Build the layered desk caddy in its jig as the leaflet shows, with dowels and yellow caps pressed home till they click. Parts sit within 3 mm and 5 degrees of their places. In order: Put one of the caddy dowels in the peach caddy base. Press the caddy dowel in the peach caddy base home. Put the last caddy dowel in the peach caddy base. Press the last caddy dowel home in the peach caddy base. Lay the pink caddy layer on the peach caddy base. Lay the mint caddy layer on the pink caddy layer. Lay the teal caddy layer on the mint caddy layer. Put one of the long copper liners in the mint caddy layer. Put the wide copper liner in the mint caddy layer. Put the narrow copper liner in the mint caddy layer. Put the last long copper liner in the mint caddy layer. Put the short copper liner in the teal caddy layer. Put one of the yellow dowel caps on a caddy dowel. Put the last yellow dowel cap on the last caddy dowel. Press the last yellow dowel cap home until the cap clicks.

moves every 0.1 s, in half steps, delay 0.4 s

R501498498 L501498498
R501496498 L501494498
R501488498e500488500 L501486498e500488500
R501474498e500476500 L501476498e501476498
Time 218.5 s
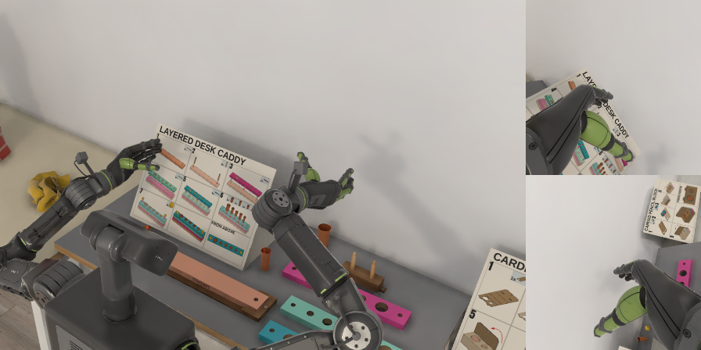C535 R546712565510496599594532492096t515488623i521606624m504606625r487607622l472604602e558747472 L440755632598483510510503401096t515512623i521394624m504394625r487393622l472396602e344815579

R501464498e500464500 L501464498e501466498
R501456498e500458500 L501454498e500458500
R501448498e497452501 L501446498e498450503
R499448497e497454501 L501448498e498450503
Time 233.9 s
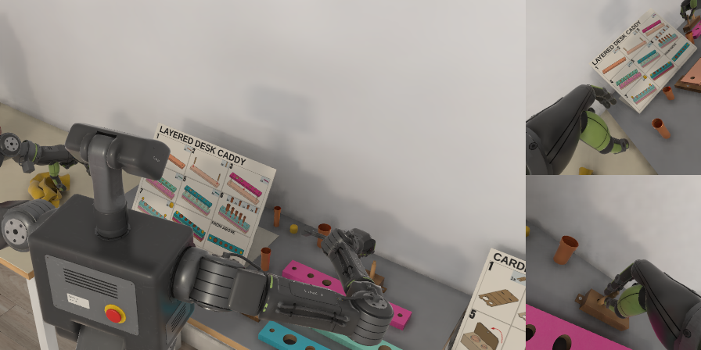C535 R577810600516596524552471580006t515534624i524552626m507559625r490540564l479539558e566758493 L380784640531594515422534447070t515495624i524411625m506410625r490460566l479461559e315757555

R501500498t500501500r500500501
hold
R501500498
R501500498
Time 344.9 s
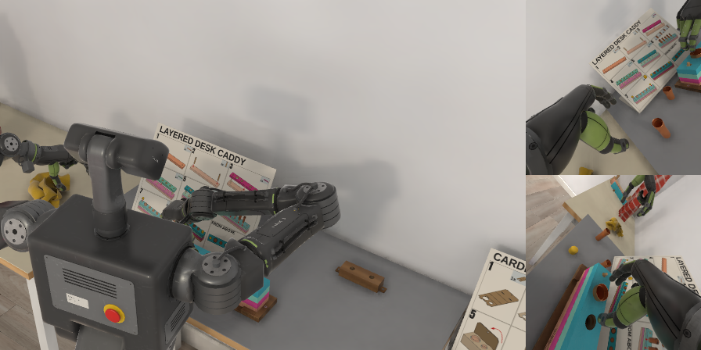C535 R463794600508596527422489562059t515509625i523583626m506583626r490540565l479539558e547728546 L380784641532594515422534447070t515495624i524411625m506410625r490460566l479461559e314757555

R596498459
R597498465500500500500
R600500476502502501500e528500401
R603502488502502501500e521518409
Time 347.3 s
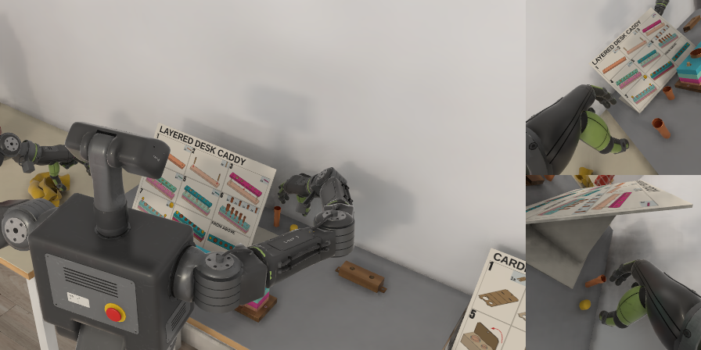C535 R534801647505594534424482563059t515510624i523583626m506583626r490540566l478539559e547744546 L380784641531594515422534447070t515495624i524411625m506410625r490460566l479461559e315757555

R496498500
hold
hold
R502508497t500506500i500496500m500494500
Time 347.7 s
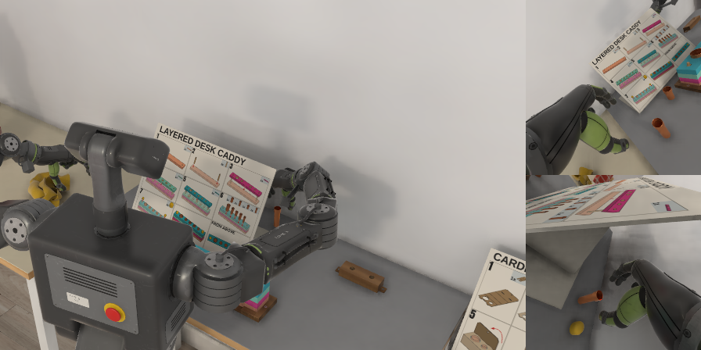C535 R526802653505594534424482563059t515510624i523583626m506583626r490540566l478539559e542745550 L380784640531594515422534447070t515495624i524411625m506410625r490460566l479461559e315757555

R502520497t500512500i500490500m500488500
R500532496t500512500i500489500e491516504
R500536496t500504500i500494500e489516508
R499530497t500503500i500496500e487518507
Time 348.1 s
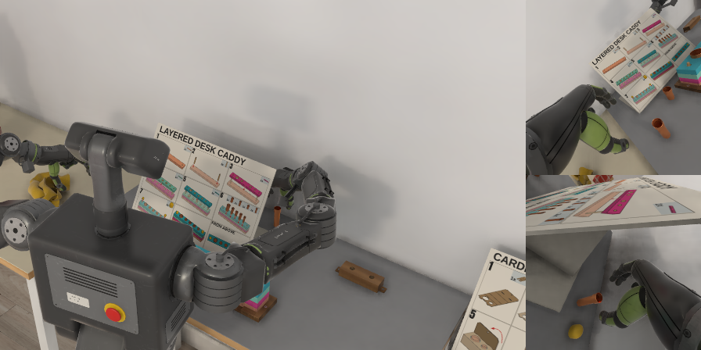C535 R526803653506594534424482563056t515511624i523582626m506582626r490540566l478539559e542746550 L380784640531594515422534447070t515495624i524411625m506410625r490460566l479461559e315757555

R501520498t500501499i500497499m500498499e488516505
R502510497t501506499i500495499m500496499r500500498l501500499e493510501
R502500497t500501500i500499500m500499500r500500499l501500500
Rt500504500i500498500m500498500r500500499l501500499
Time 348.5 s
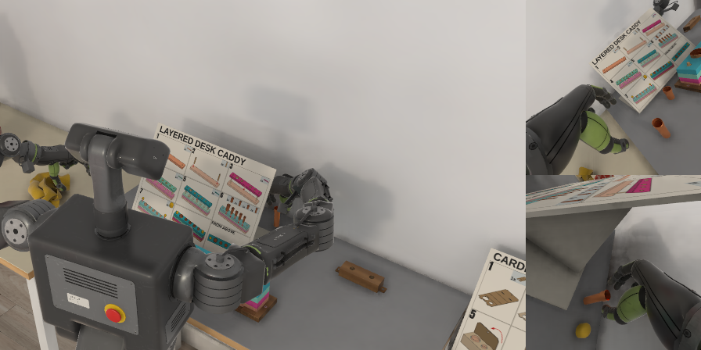C535 R526810653506594534424482563036t515521624i523573626m506571626r490540566l478539559e540749551 L380784641531594515422534447070t515495624i524411625m506410625r490460566l479461559e315757555

Rt500498500i500502500m500502500r500500501l500500501
Rt500503500i500495500m500496500
R499498497501502498500
hold
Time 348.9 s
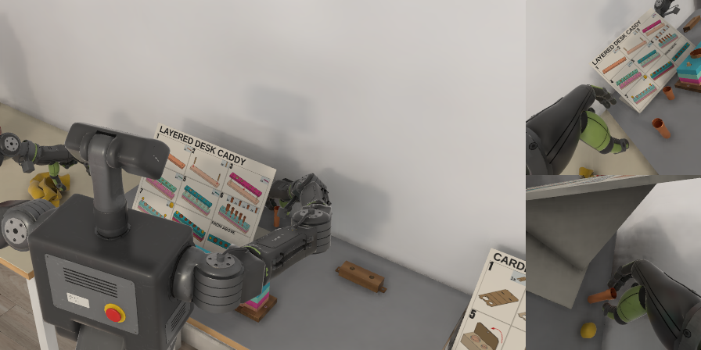C535 R526812653506594534424482563030t515524624i523569625m506569625r490540566l479539559e540750551 L380784641531594515422534447070t515495624i524411625m506410625r490460566l479461559e314757555

Rt500503501i500495500m500496501
Rt500503500i500495500m500496500
Rt500504500i500495500m500495500
Rt500505500i500494500m500494500
R500498496502500501500t500501500i500498500m500499500
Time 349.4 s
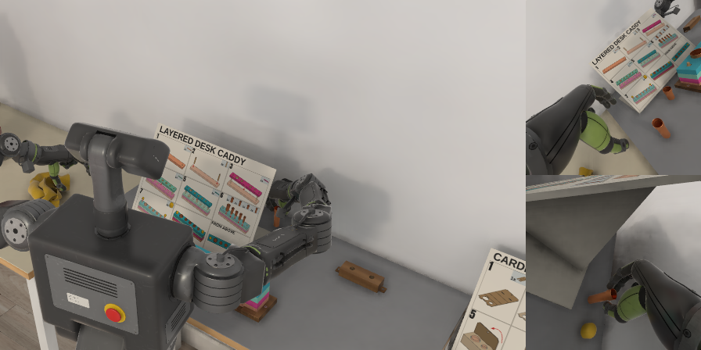C535 R526812653507594534425482563020t515528624i523563626m506564626r490540566l479539560e540750551 L380784641531594515422534447070t515495624i524411625m506410625r490460566l479461559e315757555

Rt500506498i500497498m500498498r500500499l500500499
R502498497499498502500t501511497i499496498m500497498r500500497l501500497
Rt501513497i499495498m500496498
Rt501511497r500500497l501501497
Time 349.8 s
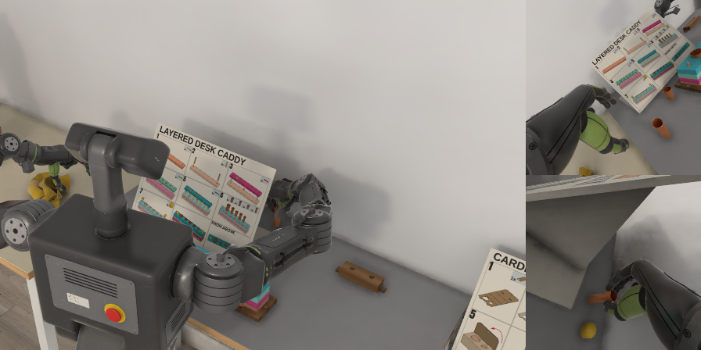C535 R526812653506594535425482563017t515528625i524559626m506561626r490540566l479539560e540750551 L380784641531594515422534447070t515495624i524411625m506410625r490460566l479461559e315757555

Rt501511497i499493498m500494498r500500497l501501497
hold
Rr500500497l500500498
R501486498
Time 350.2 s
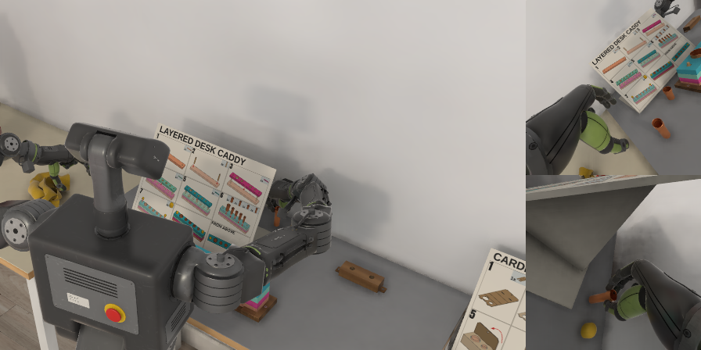C535 R526812653506594534424482563015t515530624i524560626m506561625r490540563l479540556e540750551 L380784641531594515422534447070t515495624i524411625m506410625r490460566l479461559e315757555

R502472497r500501497l500500498
R503456495
R508448490
R526446478r500501498l500501499
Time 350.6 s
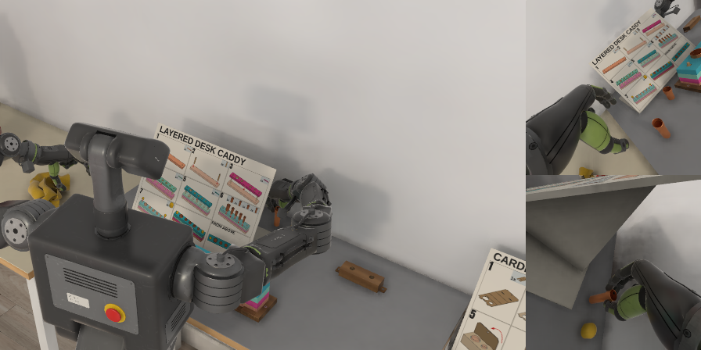C535 R526810653505594534424482563015t515530624i524559626m506560625r490540559l479540554e540750551 L380784641531594515422534447070t515495624i524411625m506410625r490460566l479461559e315757555

R550450464
R568462451e543482455
R579476443r499501499l500501499e542486453
R576480430e546486441
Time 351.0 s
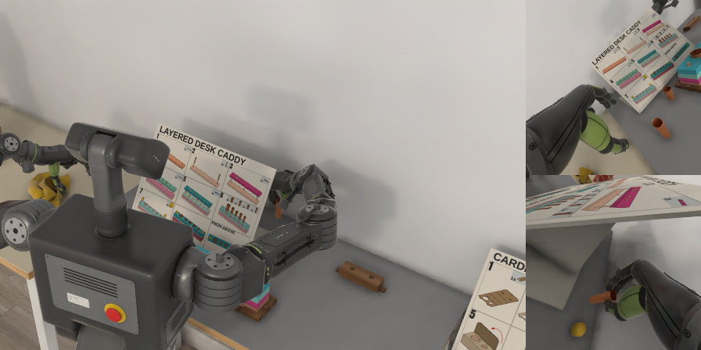C535 R528801651506594534424482563015t515530624i524559626m506560625r490541557l479540552e545744548 L380784641532594515422534447070t515495624i524411625m506410625r490460566l479461559e315757555

R563480420e549488424
R534478409500494500500e548484417
R505480400499488497500e544480417
R478478399497486496500
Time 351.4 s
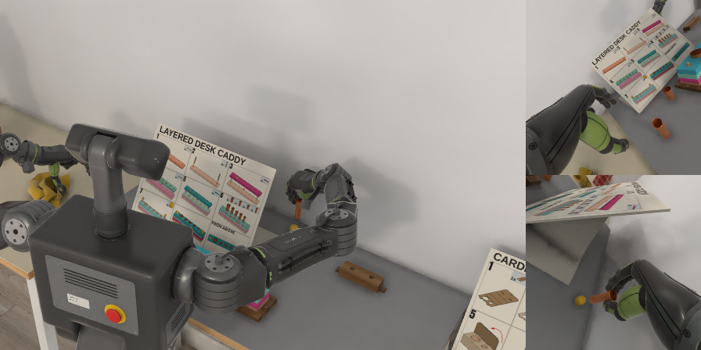C535 R546794637506594534424481563015t515530624i524559626m506560625r490543556l478542551e555740536 L380783641531594515422534447070t515495624i524411625m506410625r490460566l479461559e315757555

R460480403497488496500
R451482407497488496500
R444482412497490498500e514482430
R438484413497490498500e509482439
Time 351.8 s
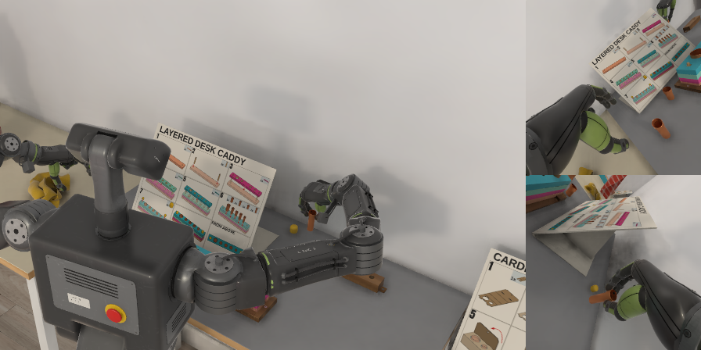C535 R546790616505594535419484557015t515530624i524559626m506560625r489543556l478542551e565736517 L380784640531594515422534447070t515495624i524411625m506410625r490460566l479461559e315757555

R435484416498490499500t502512497e506488439
R433484419498490499500
R429486422497488496500
R426488427497486496500
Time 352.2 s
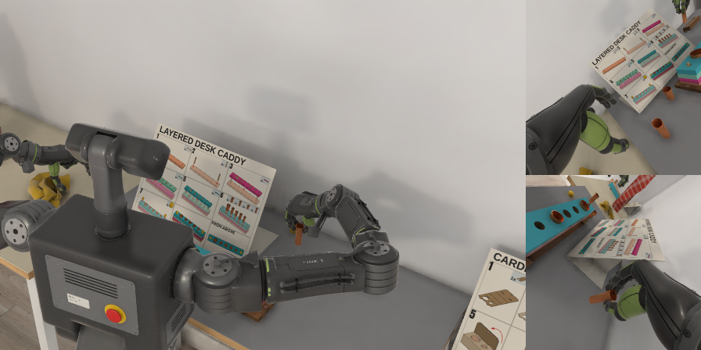C535 R533787597505594534415486551015t515530624i524559626m506560625r489543556l478542551e568732500 L380784640531594515422534447070t515495624i524411625m506410625r490460566l479461559e315757555

R423490437497486496500
R423494453497488498500
R427500466497490498500e499488522
R439508478498490499500e499488527
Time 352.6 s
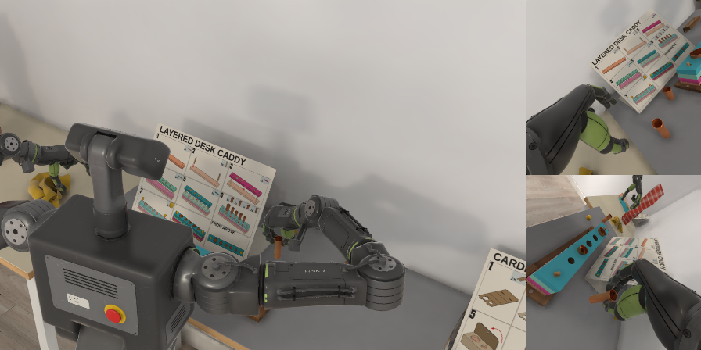C535 R517784581504594533410489543015t516530624i524560626m506560625r489543556l478542551e569732490 L380784640531594515422534447070t515495624i524411625m506410625r490460566l479461559e314757555

R456514485500492500500
R474518490500496500500
R490518492
R498512495
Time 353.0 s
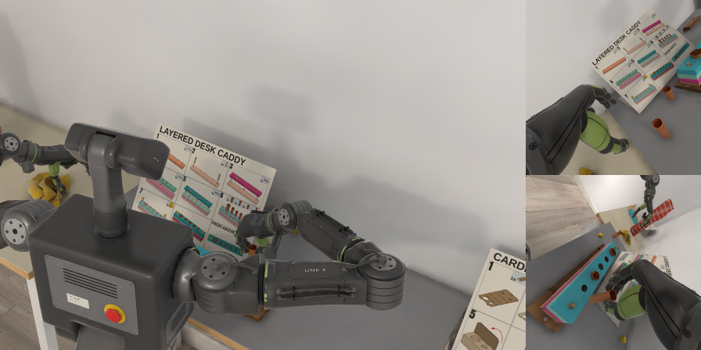C535 R502785574503595532407491536015t516530624i524560626m506560625r489543556l478542551e569730493 L380784640531594515422534447070t515495624i524411625m506410625r490460566l479461559e315756555

hold
R501498498
hold
hold
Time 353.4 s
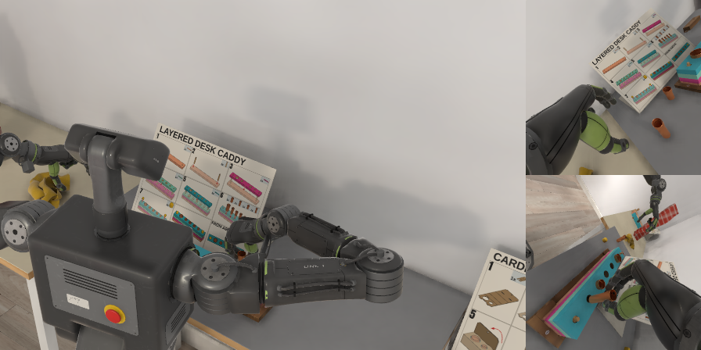C535 R500789573503595532407491535015t516530624i524560626m506560625r489543556l478542551e569730495 L380784640531594515422534447070t515495624i524411625m506410625r490460566l479461559e314757555

hold
R500500504495500502500
R499500511491500504500
R499502511491500504500
R499504506495500502500
R499506502
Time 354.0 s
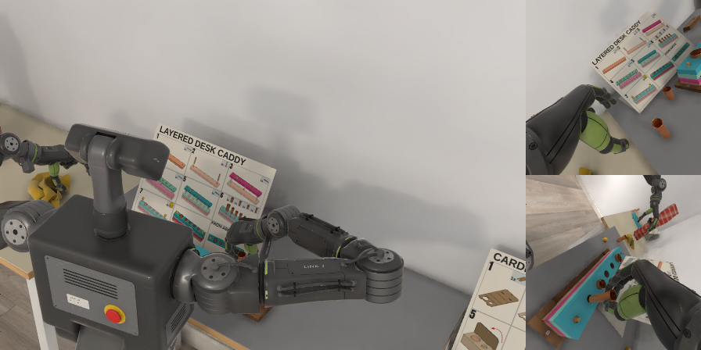C535 R500789574503595531407491535015t516530624i524560626m506560625r489543556l478542551e569730496 L380784640531594515422534447070t515495624i524411625m506410625r490460566l479461559e314757555

R501508498
R502510497
R502510497
R501508498
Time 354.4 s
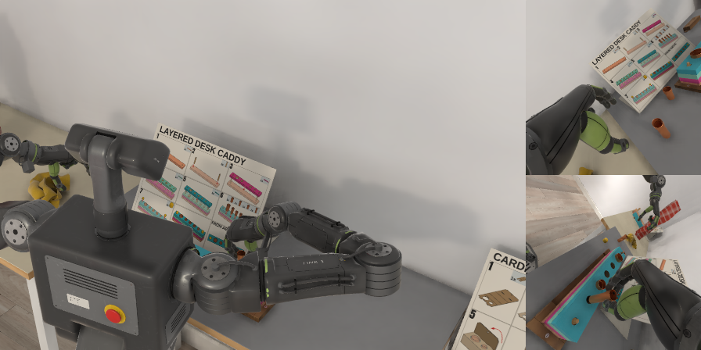C535 R499790576501597526407492535015t516530624i524560626m506560625r489543556l478542551e568730500 L380784641531594515422534447070t515495624i524411625m506410625r490460566l479461559e315757555

R501506498
R501504498
hold
hold
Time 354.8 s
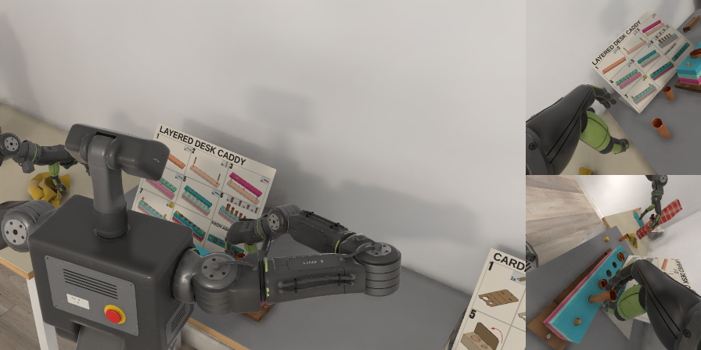C535 R500792576501597526407492536015t516530624i524560626m506560625r489543556l478542551e568731500 L380784640531594515422534447070t515495624i524411625m506410625r490460566l479461559e315757555

hold
R500506496499500502500
R500514496
R501522498
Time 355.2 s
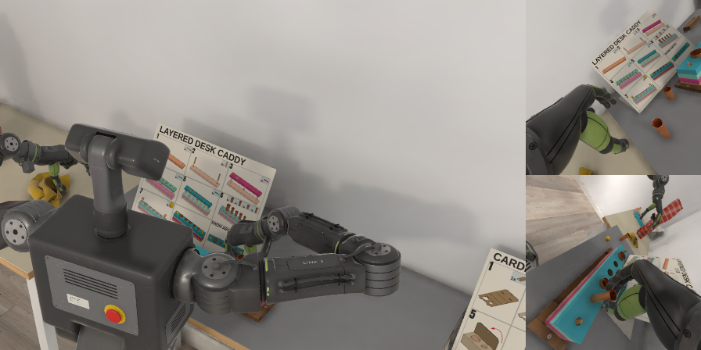C535 R500793576501597526407492536015t516530624i524560626m506560625r489543556l478542551e568731500 L380784640531594515422534447070t515495624i524411625m506410625r490460566l479461559e314757555

R501528498
R500530496e502502505
R500528496
R499520497502500501500
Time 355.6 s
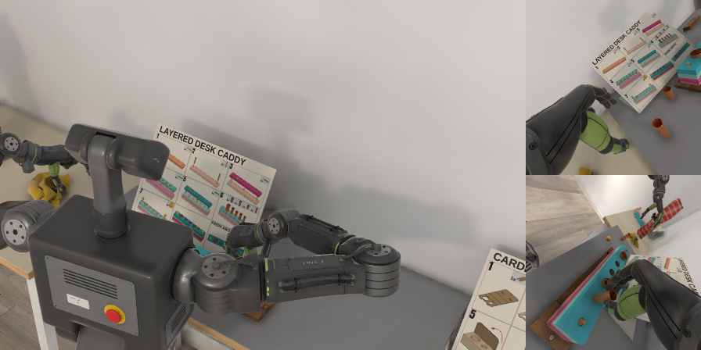C535 R500797576501597526407491536015t516530624i524560626m506560625r489543556l478542551e568732501 L380784640531594515422534447070t515495624i524411625m506410625r490460566l479461559e314757555

R499516497
hold
hold
hold
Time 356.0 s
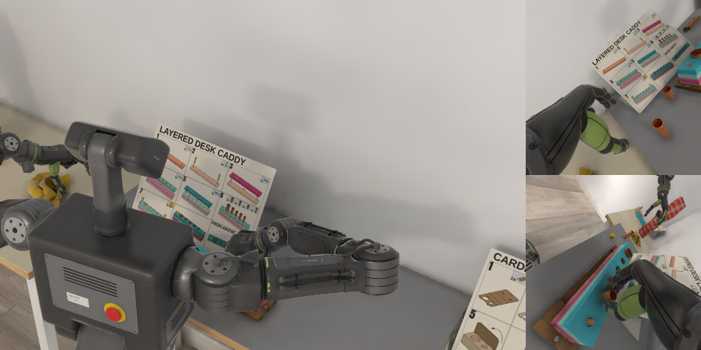C535 R499803576500597526407491536015t516530624i524560626m506560625r489543556l478542551e568734502 L380784640531594515422534447070t515495624i524411625m506410625r490460566l479461559e315756555

Rt501509498i499494498m500497499 L505502496498494499500t500495500i500505500m500505500
Rt500503499i499498499m500499499 L511508492497486498500
Rt500499500i500501500m500501500 L516512488495478497500t500495500m501505500
Rt500497500i500503500m500503500 L519514486495472497500t500496500i500502500m500502500r500500499
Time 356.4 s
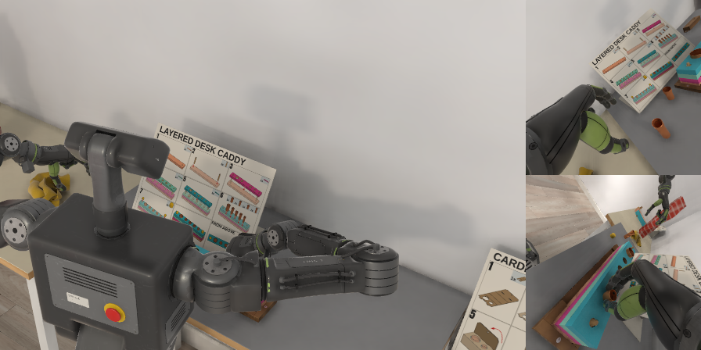C535 R499804576500597526407491536015t516530624i524559626m506560625r489543556l478542551e568734503 L380784640531594515422534447070t515495624i524411625m506410625r490460566l479461559e315756555

R502498497t500495500i500505500m500505500 L523520483493464496500t500491500i500505500m500504500r500500498l500500498
R502496497t500483500i500519500m500518500r500500503l500498504 L526522482490458494500t499500500i500501500m500501500r499500500l500501500
R501484498t500480500r500499504l500499503 L527522481490456494500t500502500i500499500r500500501e499508490
R504470497499502502500t500486500i500512500m500511500r501498507l501498506 L526520482490456494500r500500501l500500501e504520497
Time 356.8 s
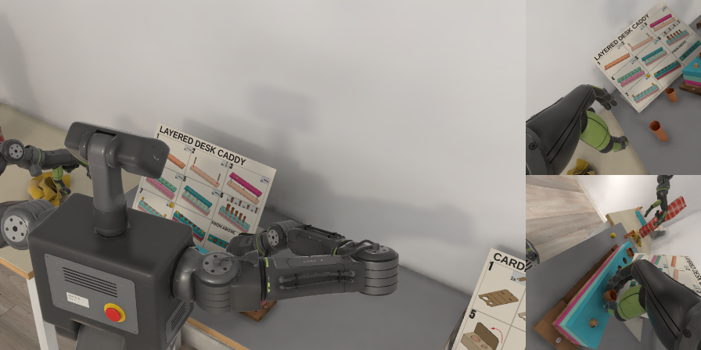C535 R499803576500597526407491536018t516528624i524561626m507562625r489543556l478542551e568734503 L383787639531594516432533435059t515490624i524416625m506416625r490460566l479461559e314757552

R521462496499506506500t500499500r500499504l501500503 L522520485490454494500e510530503
R544458495499512511500r500501503l500500503 L520518488490454494500
R569464490498516512500r500500502l500500502 L517516489490454494500
R588472489497516514500r500500502 L515516490490454494500
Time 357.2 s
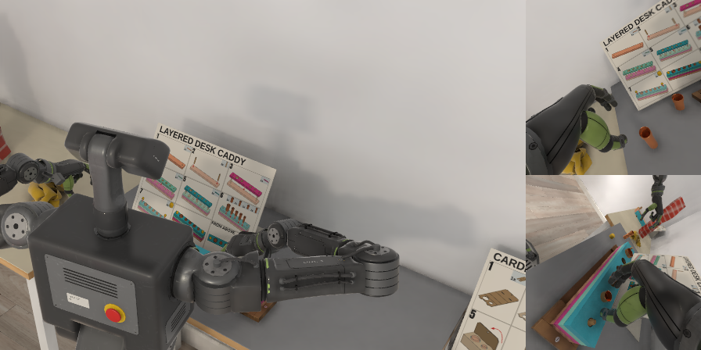C535 R500799575499597525408490537055t515510624i524579626m507579626r490541562l478539556e568734501 L389793635528594518461529412057t515489624i524417625m506417625r490460566l478461559e314759549

R597478490497514514500 L514514492490454494500
R600482489495514513500r500499501l501500501 L511512492491458495500
R600484489495518513500r500499501 L507510495491464495500
R600484489497520514500t499501500 L505508496492472498500
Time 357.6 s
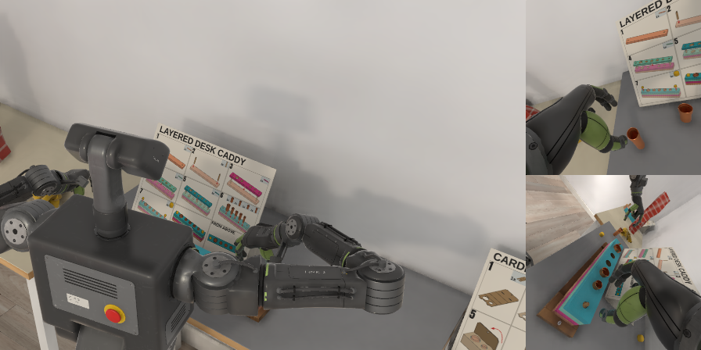C535 R516792574493597524414482547051t516514625i524580626m507579626r490541564l478539558e569735487 L393797633526595520495522403058t515489624i524417625m506417625r490460566l478461559e318768552

R598484488496518516500r500500501 L505512496496484500500
R598484488496518516500 L502518497
R594484491497518514500 L499512497
R590484490497518514500 L499504497
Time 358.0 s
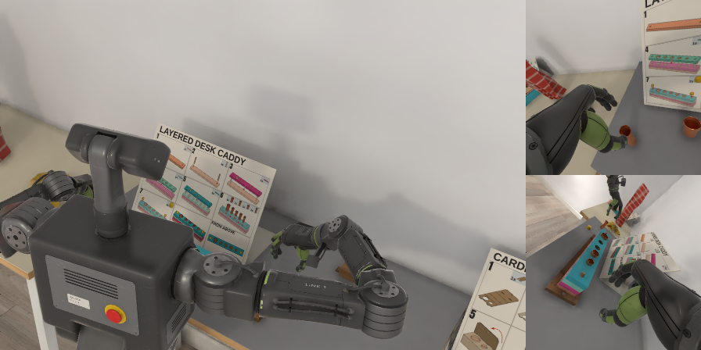C535 R536789572486596523422475557051t515514625i524580626m507579626r490540565l479539559e568736476 L394799632523595521519517403058t515489624i524417625m506417625r490460566l478461559e325777558

R577488490496516511500
R563490494495512509500
R543492496497508505500
R530494496500506504500
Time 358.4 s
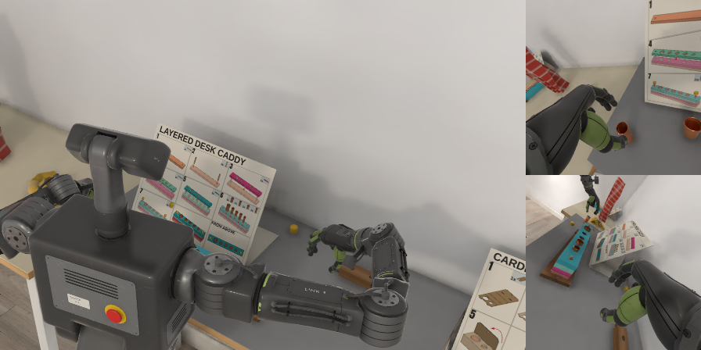C535 R559786569477594523435467569050t515514625i524580626m507579626r490540566l479539559e567737473 L395802632523595521521516404058t515489624i524417625m506417625r490460566l478461559e326779557

hold
hold
R498498499
hold
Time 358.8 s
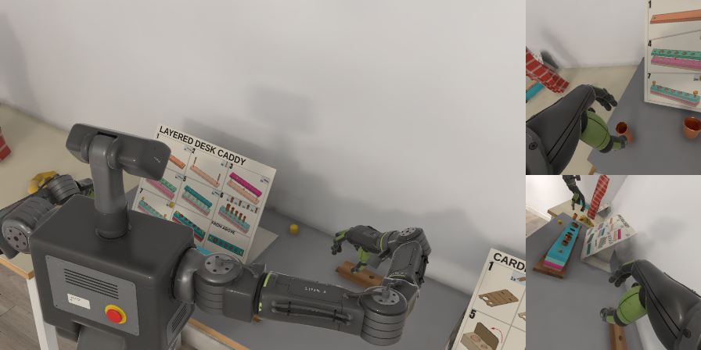C535 R568785568473594524441465573050t515514625i524580626m507579626r490540566l479539559e567737475 L395802632523595521521516403058t515489624i524417625m506417625r490460566l478461559e326779557

hold
hold
R496498500 L497496498
hold
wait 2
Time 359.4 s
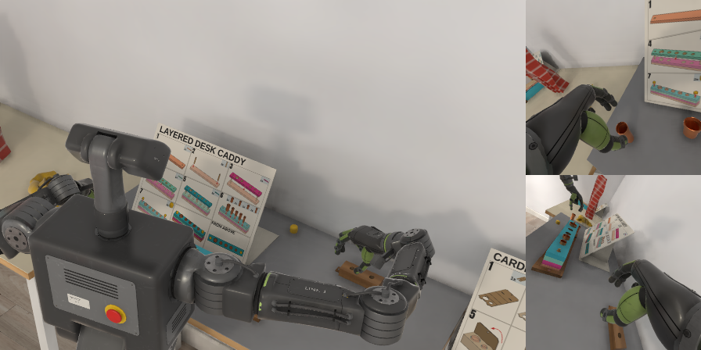C535 R568785568474594523441465573050t515514625i524580626m507579626r490540566l479539559e567737475 L395802632523595521521516403058t515489624i524417625m506417625r490460566l478461559e326779557

L499512497t500495500i500505500m500505500
L500526496499498497500
L498536495t500495500i500505500m500505500
L497538496t500496500i500505500m500505500
L499534497t500496500i500505500m500505500
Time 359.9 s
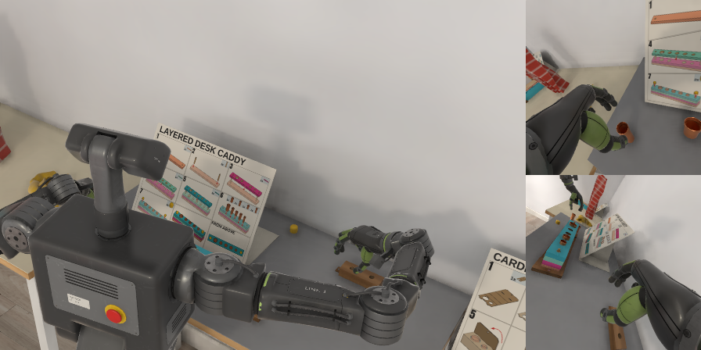C535 R568785569474594523441465573050t515514625i524580626m507579626r490540566l479539559e567737475 L395802632523595521521516404057t515489624i524417625m506417625r490460566l478461559e326779557

L499524497t500496500i500505500m500505500
L498514499t500496500i500505500m500505500
Lt500496500i500505500m500505500
Lt500496500i500505500m500505500
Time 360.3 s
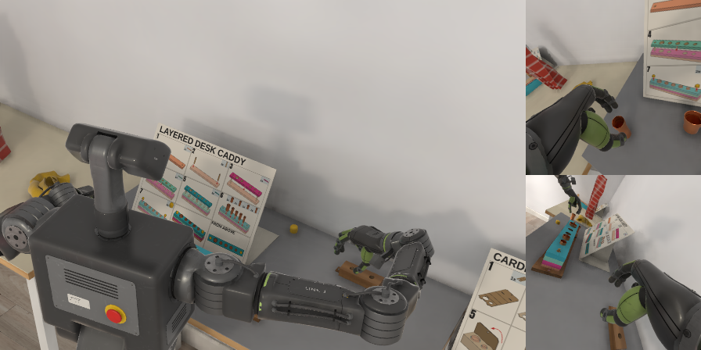C535 R568785568474594523441465573050t515514625i524580626m507579626r490540566l479539559e567737475 L395811631524595520522515404043t515483624i524425625m506425625r490460566l478461559e327783553

Lt500496500i500505500m500505500
Lt500495500i500505500m500505500
Lt500495500i500505500m500505500
Lt500495500i500505500m500505500
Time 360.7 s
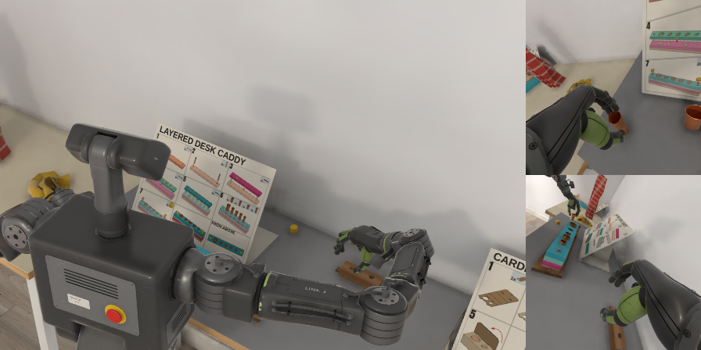C535 R568785569474594523441465573050t515514625i524580626m507579626r490540566l479539559e567737475 L395813631523595520522515404033t515479625i524430625m506431625r490460566l478461559e327784552

Lt500498499i500501499m500501499
Lt500493498i499502499m500502498r500500499l501500499
Lt500488497i499504499m500504498r500500497l501500497
Lt501488497i499505499m500505498
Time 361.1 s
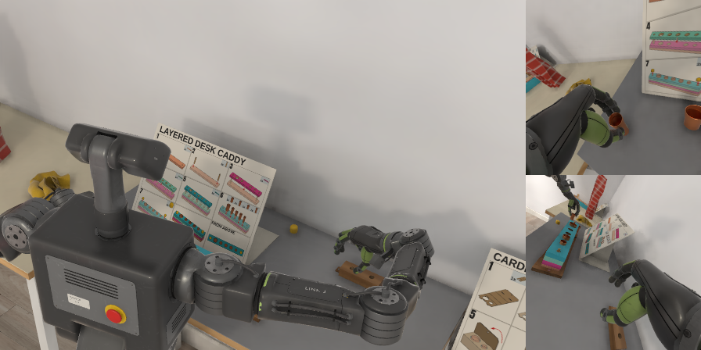C535 R568785568474594523441465573050t515514625i524580626m507579626r490540566l479539559e567737475 L395813631524595521522515404024t515475625i524436626m506436626r490460566l478461559e327784552

Li499506498m500506498r500500497l501500497
L498496499r500500497l501500498
L498486499r500500497l500500498
L499472497r500500497l500500498
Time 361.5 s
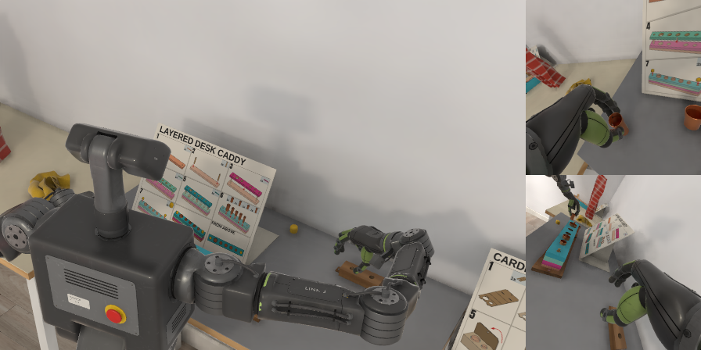C535 R568785569474594523441465573050t515514625i524580626m507579626r490540566l479539559e567737475 L395813631523595520522515404022t515473624i524436626m506436625r490460564l479461557e327784552

L499458497
L499448497t501488497r500499497l500499498
L506434494e498478533
L517424489500502500500e505480544
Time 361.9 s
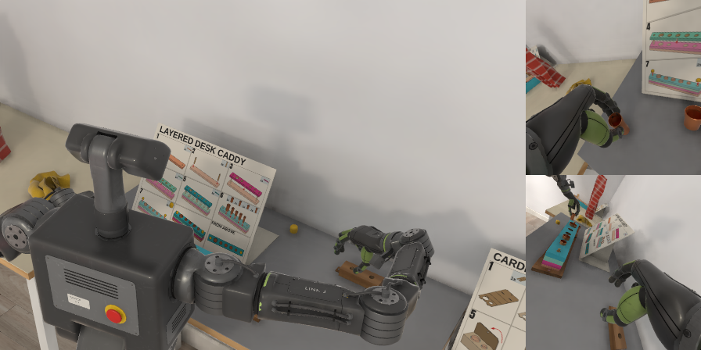C535 R568785569474594523441465573050t515514625i524580626m507579626r490540566l479539559e567737475 L395810631524595521522515404022t515473624i524436625m506436625r490460560l479461554e327783553

L536420481499506502500r500499499l500499499
L554426473497512501500
R498498499 L572444469496518500500
L585466467496524500500r499499499l500499499
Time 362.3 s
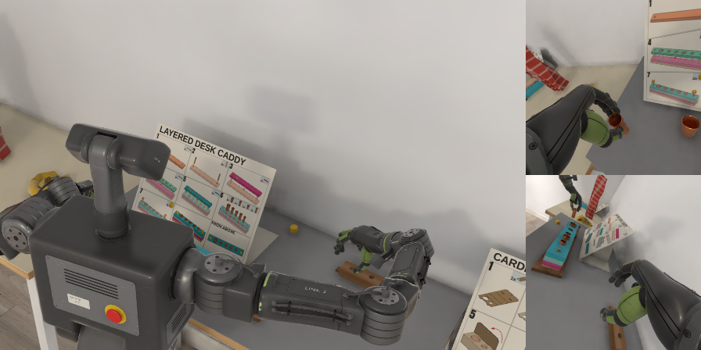C535 R568785569474594523441465573050t515514625i524580626m507579626r490540566l479539559e567737475 L396798630524595521522516404022t515473624i524436625m506436625r490460558l479460552e327779560

L593484465496526500500
L595494461498524499500
L595496457498522499500
L592498450497522498500
